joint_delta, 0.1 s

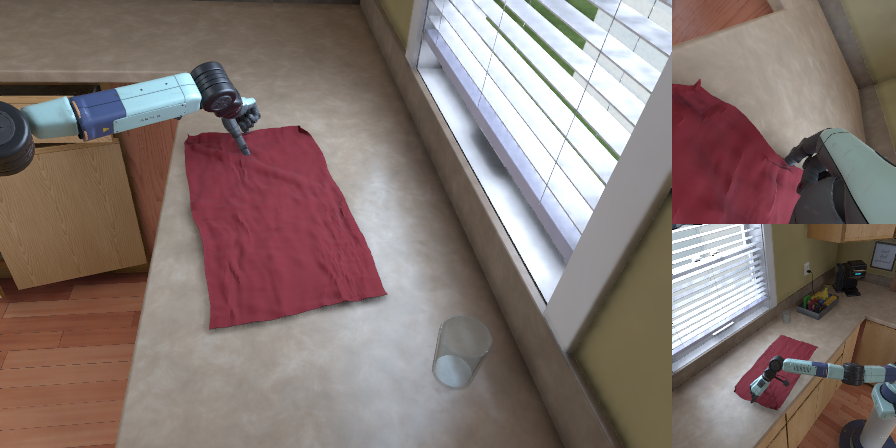R joints 71 -69 123 34 82 59 -78, -94 826 929, 18 29 -94, -81 59 3, 58, tips 15 -4 125, 15 94 126, 6 44 74, -10 40 65, -21 39 59. Camera 807 187 1614, -51 56 -65, 70 72 7

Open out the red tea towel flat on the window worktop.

R500500502502503498498478t500516502i500487502m500500497r500500497l501500497
